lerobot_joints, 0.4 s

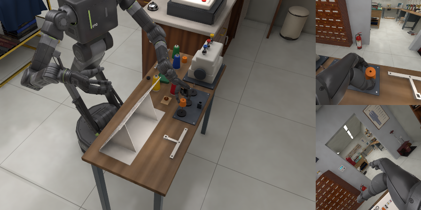R joints 12 49 19 109 -94 44 -121, 502 -353 486, 46 88 -7, 89 -46 6, 96, tips 15 -12 123, 21 106 124, 4 106 125, -13 107 122, -28 104 102. L joints 44 16 -58 71 2 -56 113, 635 76 112, 41 -45 -79, -74 -67 0, 19, tips 15 -22 124, 16 -69 125, 6 -45 63, -10 -43 56, -22 -42 51. Torso joints 386. Base. Camera 1235 -917 1240, -43 55 -71, 77 64 3
{"right_j1.pos": 12.0, "right_j2.pos": 48.6, "right_j3.pos": 18.7, "right_j4.pos": 108.7, "right_j5.pos": -93.8, "right_j6.pos": 44.3, "right_j7.pos": -121.1, "right_grip.pos": 100, "right_thumb_x.pos": 14.9, "right_thumb_y.pos": -12.0, "right_thumb_z.pos": 123.1, "right_index_x.pos": 21.1, "right_index_y.pos": 105.7, "right_index_z.pos": 124.2, "right_middle_x.pos": 3.9, "right_middle_y.pos": 106.3, "right_middle_z.pos": 125.3, "right_ring_x.pos": -12.5, "right_ring_y.pos": 106.7, "right_ring_z.pos": 121.6, "right_little_x.pos": -28.1, "right_little_y.pos": 104.4, "right_little_z.pos": 102.2, "left_j1.pos": 43.8, "left_j2.pos": 16.4, "left_j3.pos": -58.1, "left_j4.pos": 71.4, "left_j5.pos": 1.7, "left_j6.pos": -56.0, "left_j7.pos": 112.7, "left_grip.pos": 20, "left_thumb_x.pos": 15.2, "left_thumb_y.pos": -22.4, "left_thumb_z.pos": 124.0, "left_index_x.pos": 15.7, "left_index_y.pos": -69.1, "left_index_z.pos": 125.0, "left_middle_x.pos": 6.3, "left_middle_y.pos": -44.6, "left_middle_z.pos": 63.0, "left_ring_x.pos": -10.0, "left_ring_y.pos": -43.2, "left_ring_z.pos": 55.7, "left_little_x.pos": -21.9, "left_little_y.pos": -41.9, "left_little_z.pos": 50.9, "t1.pos": 385.7, "forward.pos": 0.0, "left.pos": 0.0, "turn_left.pos": 0.0}

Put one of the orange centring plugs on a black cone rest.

{"right_j1.pos": 12.0, "right_j2.pos": 48.5, "right_j3.pos": 18.7, "right_j4.pos": 108.7, "right_j5.pos": -93.8, "right_j6.pos": 44.3, "right_j7.pos": -121.2, "right_grip.pos": 100, "right_thumb_x.pos": 14.9, "right_thumb_y.pos": -12.0, "right_thumb_z.pos": 123.1, "right_index_x.pos": 21.1, "right_index_y.pos": 105.6, "right_index_z.pos": 124.3, "right_middle_x.pos": 3.9, "right_middle_y.pos": 106.3, "right_middle_z.pos": 125.3, "right_ring_x.pos": -12.6, "right_ring_y.pos": 106.7, "right_ring_z.pos": 121.6, "right_little_x.pos": -28.2, "right_little_y.pos": 104.3, "right_little_z.pos": 102.2, "left_j1.pos": 42.1, "left_j2.pos": 13.7, "left_j3.pos": -59.8, "left_j4.pos": 62.5, "left_j5.pos": -2.4, "left_j6.pos": -48.6, "left_j7.pos": 116.6, "left_grip.pos": 4, "left_thumb_x.pos": 16.1, "left_thumb_y.pos": -38.0, "left_thumb_z.pos": 120.3, "left_index_x.pos": 17.3, "left_index_y.pos": -55.0, "left_index_z.pos": 121.4, "left_middle_x.pos": 6.3, "left_middle_y.pos": -44.6, "left_middle_z.pos": 62.9, "left_ring_x.pos": -10.1, "left_ring_y.pos": -43.5, "left_ring_z.pos": 55.5, "left_little_x.pos": -21.6, "left_little_y.pos": -41.9, "left_little_z.pos": 50.9, "t1.pos": 385.9, "forward.pos": -0.1, "left.pos": 0.0, "turn_left.pos": 0.0}
